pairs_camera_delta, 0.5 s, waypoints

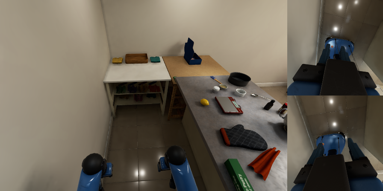R 125 385 674, -2 65 76, 99 -7 8, 74. L -193 405 650, -1 65 76, 100 -6 7, 31. Base. Head -6 40. Camera 962, 0 -76 -64

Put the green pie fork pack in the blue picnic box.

R: position x=+0 y=+0 z=+0 | L: position x=+0 y=+0 z=+0 | base forward=+97 left=+0 turn_left=-0.2 | head pan=+0.1 tilt=+0.0
